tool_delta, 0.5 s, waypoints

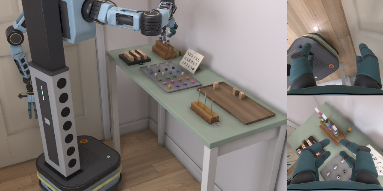R 121 629 1925, 4 82 58, 95 14 -27, 24, tips 19 -20 131, 19 20 131, -19 20 131, -19 -20 131. L -702 1161 1982, 0 100 0, -3 0 100, 112, tips 19 66 131, 19 -66 131, -19 -66 131, -19 66 131. Base. Camera 1626, -1 47 88, 100 1 0

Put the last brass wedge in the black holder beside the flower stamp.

R560586563485508534501i500501500m500500500r500500500 L500500500 B500500500
